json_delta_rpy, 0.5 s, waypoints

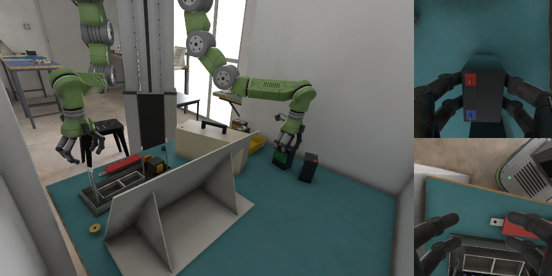R 331 -216 92, -1 0 -100, -75 66 0, 60, tips 18 -37 138, 18 38 138, -18 38 139, -18 -38 139. L 350 581 85, 0 0 -100, -35 94 0, 40, tips 18 28 147, 18 -28 146, -18 -28 146, -18 28 146. Base. Camera 1005 58 494, -87 22 -45, 21 98 7

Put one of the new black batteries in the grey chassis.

{"right": {"position": {"x": -0.5, "y": -0.6, "z": 0.1}, "rotation": {"roll": 0.1, "pitch": 0.0, "yaw": 0.0}, "thumb": {"thumb_x": 0.0, "thumb_y": 0.7, "thumb_z": -0.2}, "index": {"index_x": 0.0, "index_y": -0.6, "index_z": 0.0}, "middle": {"middle_x": 0.0, "middle_y": -0.1, "middle_z": 0.1}, "ring": {"ring_x": 0.0, "ring_y": 0.4, "ring_z": 0.1}}, "left": {"position": {"x": 2.4, "y": -4.9, "z": 105.5}, "rotation": {"roll": 0.2, "pitch": -0.1, "yaw": -1.0}, "grip": 0.20, "thumb": {"thumb_x": -0.1, "thumb_y": -34.1, "thumb_z": -16.3}, "index": {"index_x": 0.0, "index_y": 48.9, "index_z": -27.0}, "middle": {"middle_x": 0.0, "middle_y": 47.9, "middle_z": -26.0}, "ring": {"ring_x": 0.0, "ring_y": -47.1, "ring_z": -26.0}}, "base": {"forward": 0.1, "left": 0.1, "turn_left": 0.0}}
